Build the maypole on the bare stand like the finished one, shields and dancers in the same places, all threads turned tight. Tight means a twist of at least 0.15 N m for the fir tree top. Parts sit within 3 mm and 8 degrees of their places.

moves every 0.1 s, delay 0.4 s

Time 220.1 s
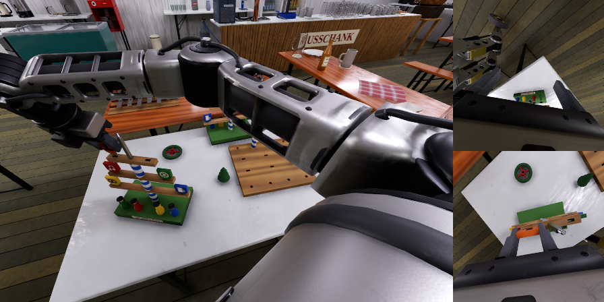C545 R424580330504594534599501485039e493529320 L391589227516597521420500560110e402540146 E462545

R500507499
hold
hold
R500498500
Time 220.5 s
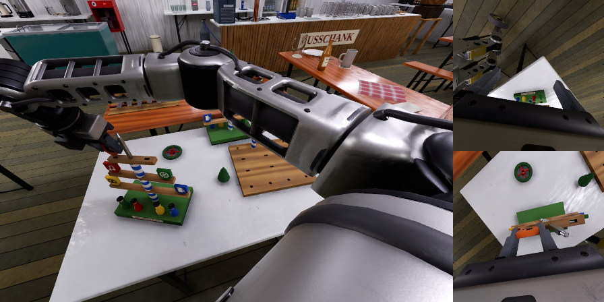C545 R424581330504594534599501485039e493529320 L391589227515597521420500560110e402540146 E462545

R500491499500500500500
R498487497
R497486494
R495490492
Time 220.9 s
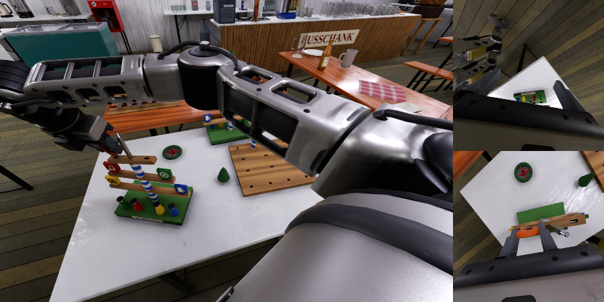C545 R424581330505594534599500486039e493529320 L391589227515597521420500560110e402540146 E462545

R495494492499500500500
R496496495
R498497498
hold
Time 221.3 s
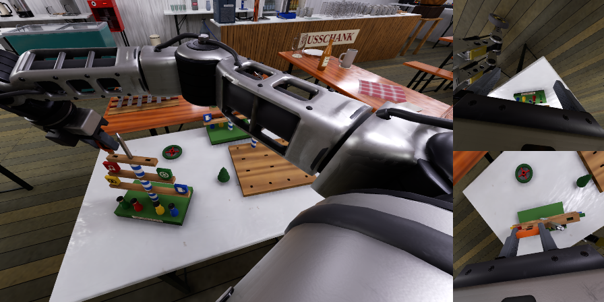C545 R423576328505594534599501485039e491526319 L391589227516597521420500560110e402540146 E462545

R500500499
hold
R500500500
hold
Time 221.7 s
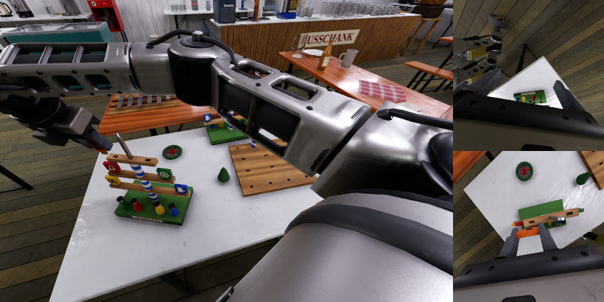C545 R421574327505594533599500485039e490526317 L391589227516597521420500560110e402540146 E462545

hold
R502504503
R505508507501500501500
R506510508
R506510507
